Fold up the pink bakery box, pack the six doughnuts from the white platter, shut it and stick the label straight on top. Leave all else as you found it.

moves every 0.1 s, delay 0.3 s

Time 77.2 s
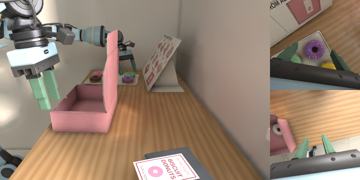C521 R453546352514599500497500400041e389501301 L490579529529590469427500431098e397523542

L499523498501501500490
L500527498
L500522500
L500514499
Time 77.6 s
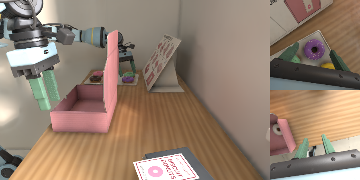C521 R453546352514599500497500400041e389501301 L490583528529591470427500432088e397524542

L500505500
hold
L500499500500499500480
hold
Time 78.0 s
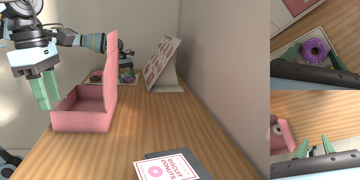C521 R453546352514599500497500400041e389502301 L490591528529591469426500432088e398529540

hold
hold
L500500500500500500496
hold
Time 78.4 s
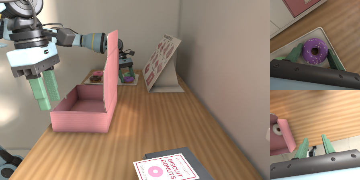C521 R453546352514599500497500400041e389501301 L490590528529591470427500432072e398529540

hold
hold
L500489500
L500475499500501500497
L500460498500501500496
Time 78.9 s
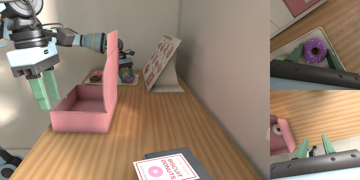C521 R453546352514599500497500400041e389501301 L490590528529591470427500432067e398529540

L498453495500500500509e495476511
L491454486500500500497e491478516
L484463475e487485517
L477480464e485493517
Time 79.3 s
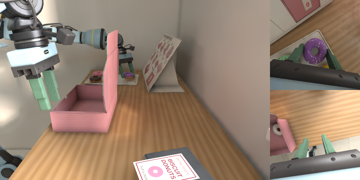C521 R453546352514599500497500400041e389502301 L490581528529591469427500432065e397525542

L472494457e486498515
L470501454e487502512
L471501454e491502508
L470502454e496500504
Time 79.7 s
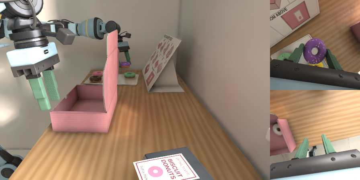C521 R453546352514599500497500400041e389502301 L484565518529591470427501432064e392517549

L471502453499501501500e499499501
L474501453
L477502451
L483502448
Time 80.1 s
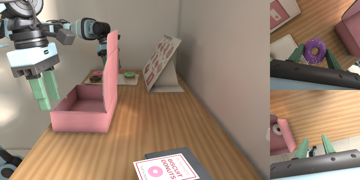C521 R453547352514599500497500400041e389502301 L471565498530591470427501432063e388518553

L490501446
L497501446500501501500e526499471
L501501446e527498466
L504501446e526499463
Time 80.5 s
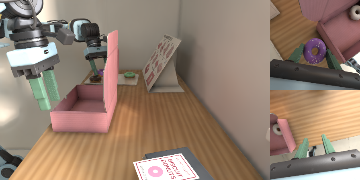C521 R453546352514599500497500400041e389502301 L461566477529590469427500432063e392518549

L506501446
L506502446
L506500448
L505500456
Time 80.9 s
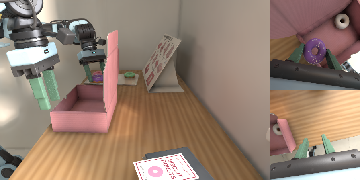C521 R453546352514599500497500400041e389502301 L461566453528591469426500433063e403518535

L504500467
L502501482
L500500494500501500500e502496495
L500500500
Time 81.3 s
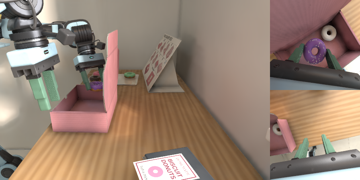C521 R453547352514599500496500400041e389502301 L464567431528591469426500433063e412519516

hold
L501502501
L501514501500499499500
L502527502
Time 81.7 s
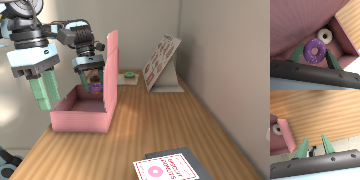C521 R453547352514599500497500400041e389502301 L464567427528591469425500433063e413518512

L501539502
L501543501499500500500
L500538500
L501527500500500499516e498511497
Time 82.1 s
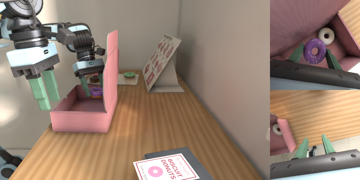C521 R453546352514599500497500400041e389502301 L464573427529591469426501433063e413522512

L500515500
hold
hold
hold
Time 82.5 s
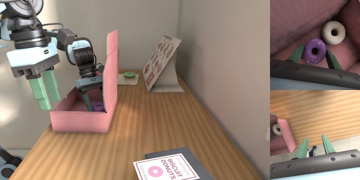C521 R453546352514599500497500400041e389502301 L465589427529590468426500433070e411530511

hold
L500487500
L500473500
L500459500
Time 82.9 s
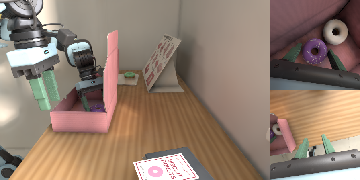C521 R453547352514599500496500400041e389502301 L465590427529590468426501433079e411530511

L499452502500499500500
L497453514500495500500e500474513
L496463529500491501500e495477524
L495479543500486500500e489487534
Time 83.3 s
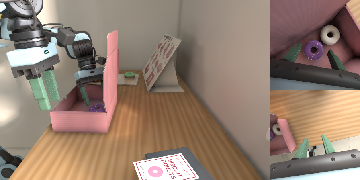C521 R453546352514599500497500400041e389502301 L465577427530590468426501433079e412526512

L494494551500483500500e484495539
L493501555500482500500
L494500555500481500500
L494501555500481500500
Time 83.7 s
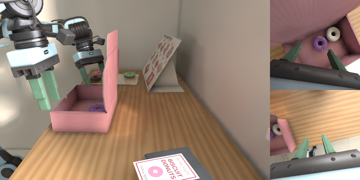C521 R453547352514599500497500400041e389502301 L463564441535590474438501421079e410517522

L496501555500481500503e476498533
L501501556500482500500e476497530
L506500555500482500500e478498525
L511501554500482500500e481499520
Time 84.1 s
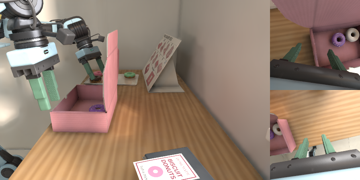C521 R453546352514599500497500400041e389502301 L460564465541590484463501407079e401517539

L516500553500482500504e485498515
L520501552500482500500e489500510
L522500551500482500503e492499507
L523500551500482499500e496497504
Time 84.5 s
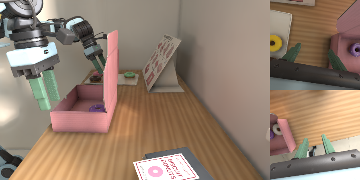C521 R453546352514599500497500400041e389502301 L464564489544590495489500401086e391516550

L523500551500482499504
L523499550500483499500
L522499551500483500500
L522501551500482500500
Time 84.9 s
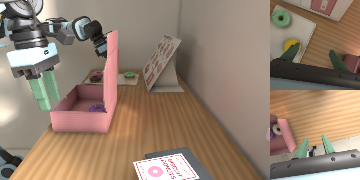C521 R453547352514599500496500400041e389502301 L472564509544589506513500401089e387515554

L523501550500482499505
L523501550500483499500
L522503549500484499500e515498486
L518515540501487499500
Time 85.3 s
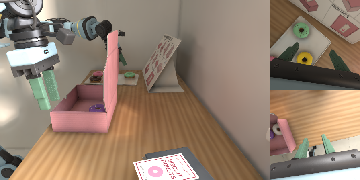C521 R453546352514599500497500400041e389502301 L483564534541589518541499409098e388516553

L513527528501491499500
L507535515500495500500
L503531506
L501519501
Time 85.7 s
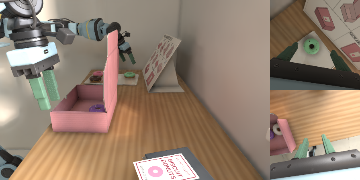C521 R453546352514599500496500400041e389501301 L491569553537589527560499420098e394516547

hold
hold
hold
L499511499501501500495
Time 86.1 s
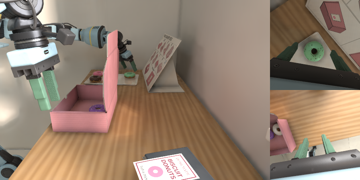C521 R453546352514599500497500400041e389502301 L492579556536589528562499422098e396522544

L499522497501501500490
L499526497
L500521499
L500513500
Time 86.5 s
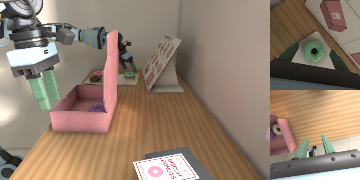C521 R453546352514599500497500400041e389501301 L492582555536589528562500421088e396523544

hold
hold
L500499500500500500480
hold
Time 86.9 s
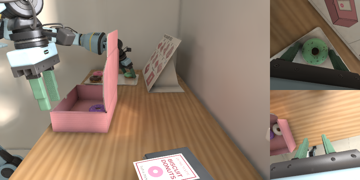C521 R453546352514599500497500400041e389502301 L492590555536589528561500421088e396527542

L500500500
hold
L500500500500500500497
hold
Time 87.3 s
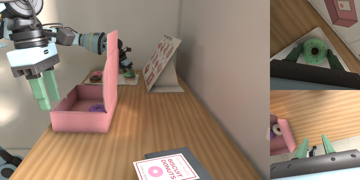C521 R453546352514599500497500400041e389502301 L492590555536589528561500421071e396527542

hold
L499488499e500491504
L499474499500500500497
L500459498500500500496
L498453495500500501509
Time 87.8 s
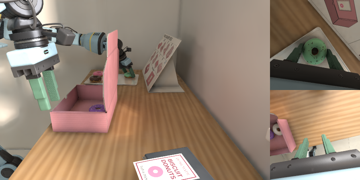C521 R453546352514599500497500400041e389502301 L492590555536589528561500421068e396527542

L493454483500500501497
L487465471
L482481459e493490508
L479495453e496495505
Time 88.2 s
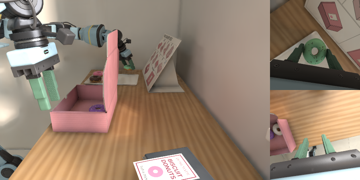C521 R453546352514599500497500400041e389502301 L492574553536589528561500421066e395520545

L477502449e500499501
L477504449500499501500e502502498
L477503449e505502495
L477503448e507503492
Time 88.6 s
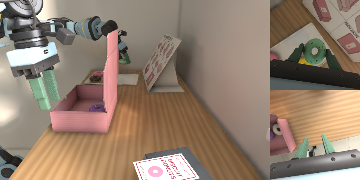C521 R453546352514599500497500400041e389502301 L485564537536589528562500421064e393515549

L477502448e510501489
L477503448
L477504449500499501500
L478502449
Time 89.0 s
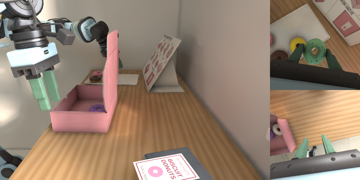C521 R453546352514599500497500400041e389502301 L475565515536589529562500422064e394516547

L482502448e518502474
L487502447e521500467
L494502446500499500500e522501461
L500502445e522503455
